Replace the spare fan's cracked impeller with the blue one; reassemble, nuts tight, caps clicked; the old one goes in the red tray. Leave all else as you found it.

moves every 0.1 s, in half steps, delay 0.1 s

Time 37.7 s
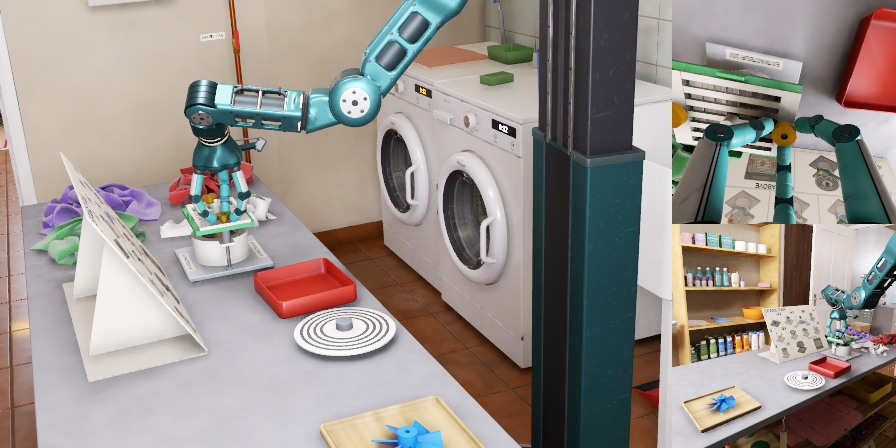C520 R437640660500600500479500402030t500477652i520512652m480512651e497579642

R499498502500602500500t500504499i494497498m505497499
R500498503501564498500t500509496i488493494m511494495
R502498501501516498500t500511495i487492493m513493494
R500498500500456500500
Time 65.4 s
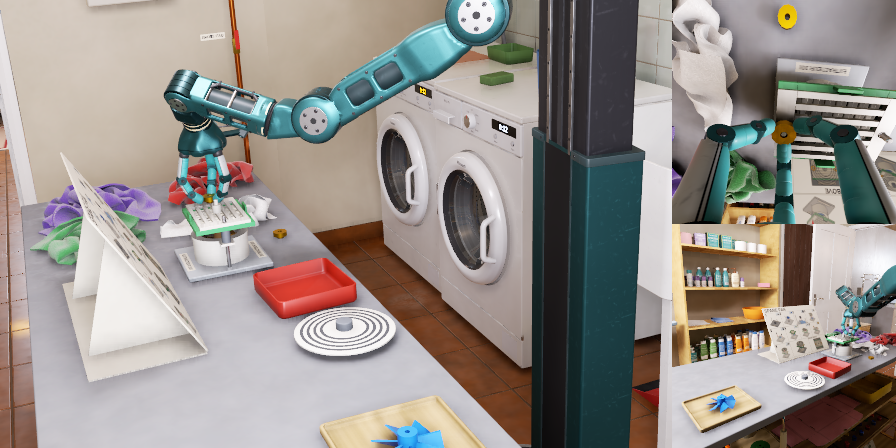C520 R426640691501600500509500400025t500479651i518511652m483510651e490600658

R502500501500398500500t500508497i489493495m510494495
R502500501499402502500
R502500501499414502500t500506498i492495497m507496497
R500500503502444501500t500502499i498499499m502499499
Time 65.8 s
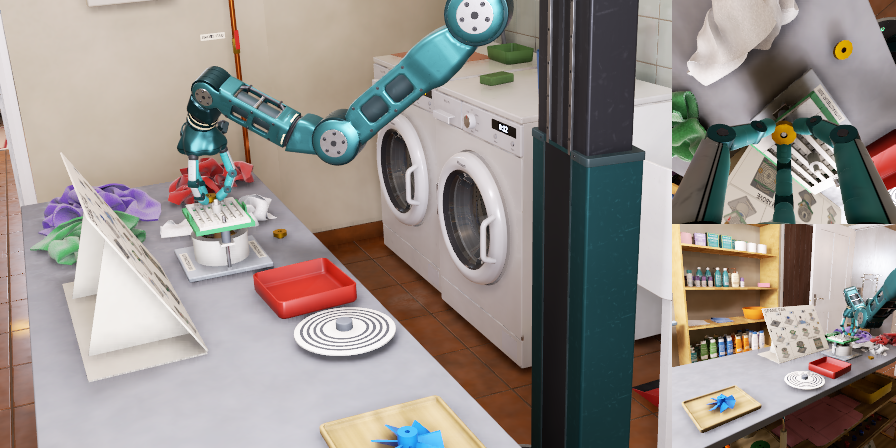C520 R426640691501600500574499433024t500480651i518510651m483510651e497608661

R499500502500484500500t500499500i501500500m499500500
R500500500498540499500t500498500i501501500m499501500
R500500500498584499500t500498500i502501500m499501500
R500500500500602500500
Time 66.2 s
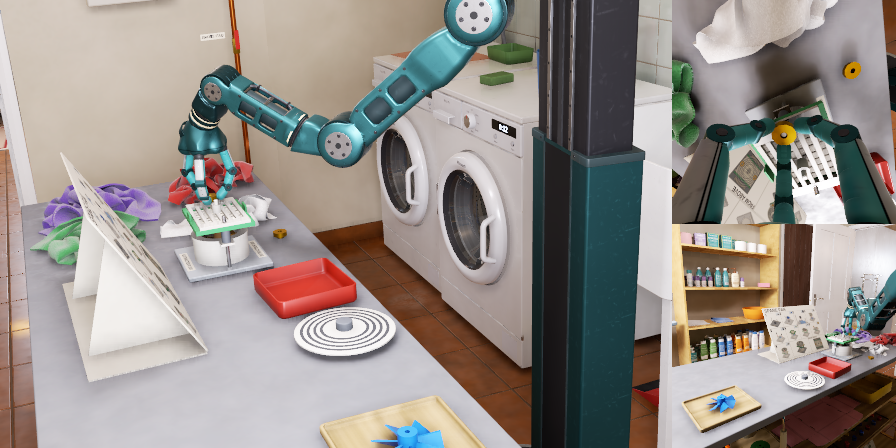C520 R426640691501600500571499429028t500478652i519511652m481511652e495606660

R500500500500604500500
R500500500501604498500
R498500499501602498500t500501501i498499501m501499501
R500498500503594500500t500500501i498499499m502499499
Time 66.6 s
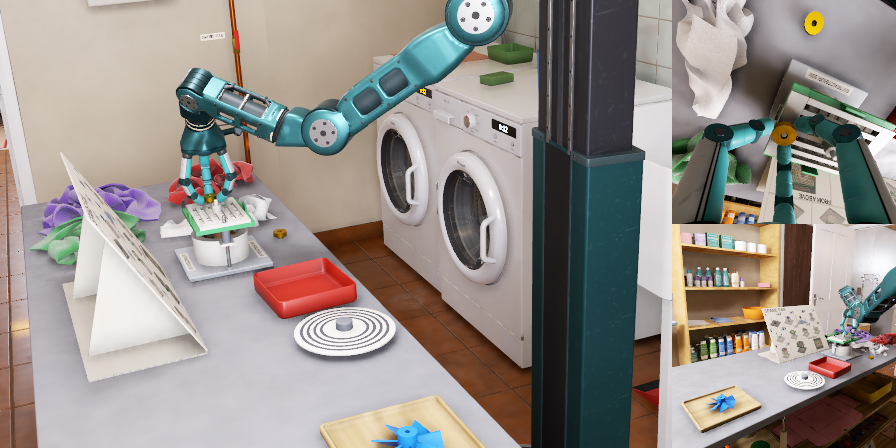C520 R426641691500600499500499400030t500477651i521512652m480511652e487595658

R500498500500586500500t500504498i493496497m507496497
R500500500500560500500t500510496i488493494m513493494
R500498500500526500500t500511496i487492494m513492494
R500498500500484500500t500509497
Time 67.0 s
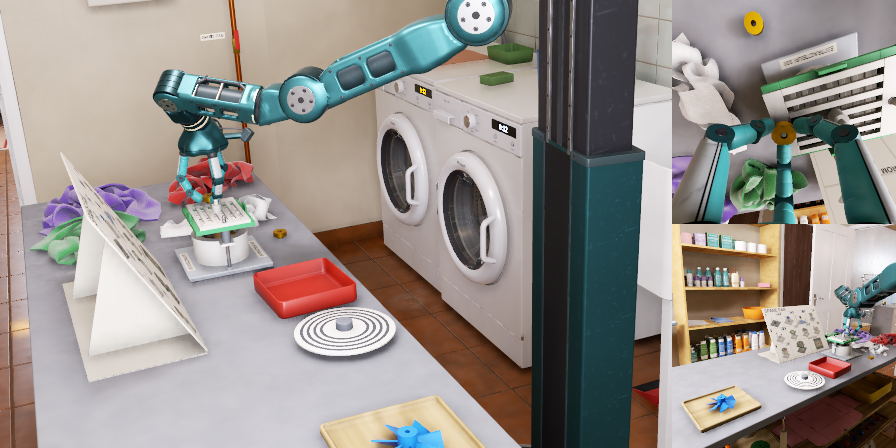C520 R426641691500600500449500414024t500480651i518510651m483510651e481583660

R499498502500442500500
R500500500500418500500
R500500500500404500500
R500500500500398500500
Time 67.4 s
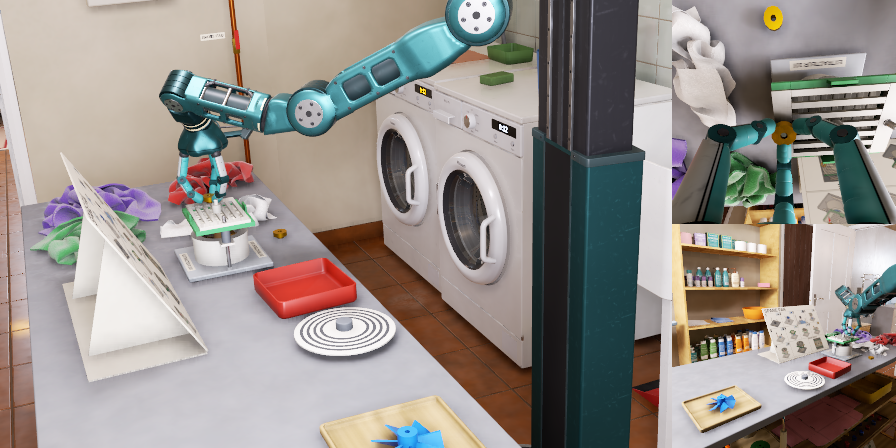C520 R426640691501600499491499400024t500480652i518510651m483510651e488597658

R500500500500396500500
R500500500500398500500
R500500500500404503500
R500500500500418503500t500505498i492496496m508495496
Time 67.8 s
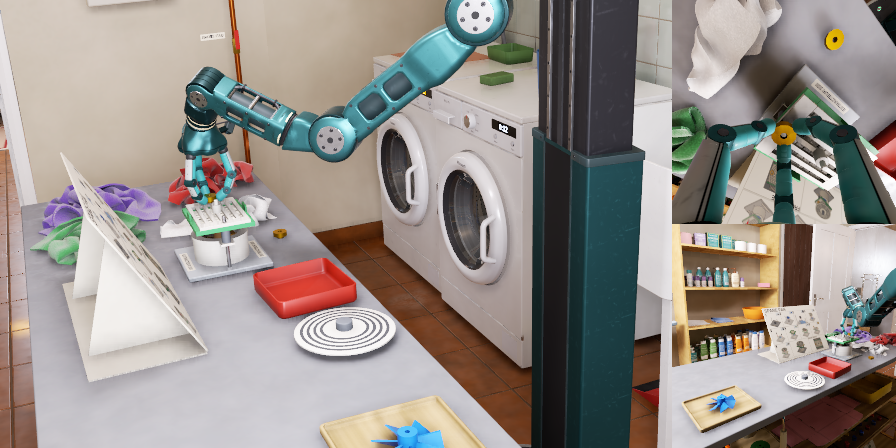C520 R426640691501600500563499423024t500480652i518510651m483510651e496607660

R500500500500448500500t500501499i498499499m502499499
R499500502500476500500t500499500i501500500m499500500
R500500500500492500500t500499500i501501500m499501500
R500500500t500498500i501501500m499501500
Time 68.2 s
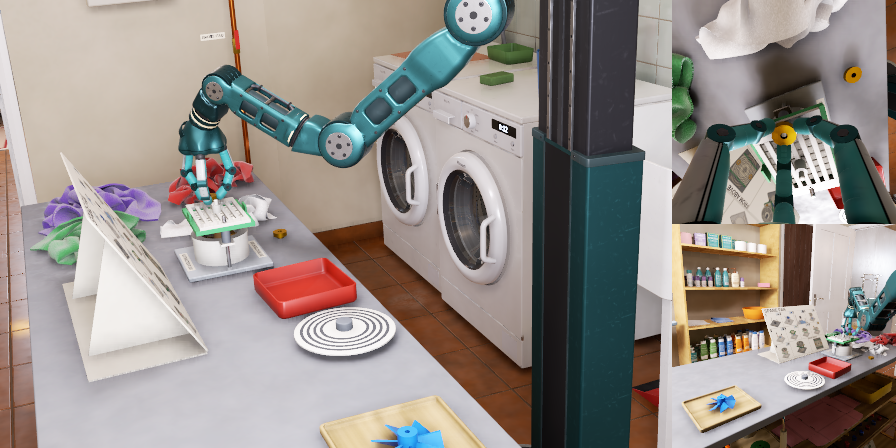C520 R426640691500600501585500448027t500479652i519511652m481511652e498609661

Rt500498500i501501500m499501500
hold
R500500500500512500500
R501500498498552499500t500499500m499501500
R501500498498588499500i501501500
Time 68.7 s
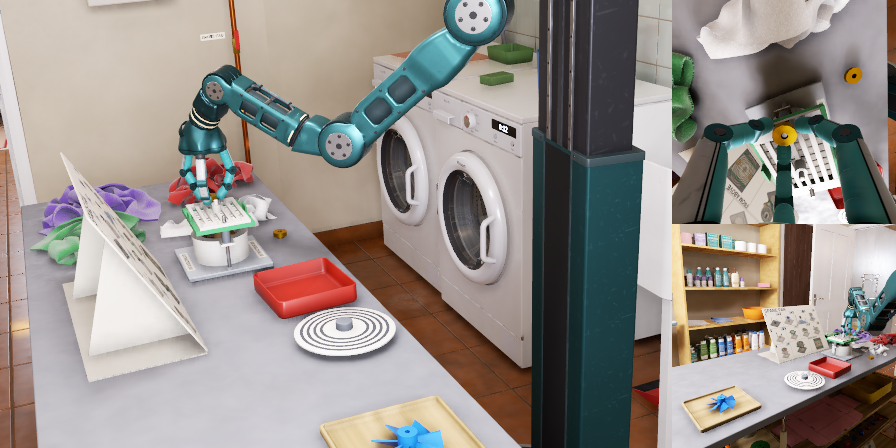C520 R426640691500600500581500441030t500477652i520512652m480512652e497608660

R500500500500602500500t500499500m499501500
R498500499503604500500t500499500m499501500
R498500499501604498500t500499501
R498498499500600500500t500502501i498499501m502499501
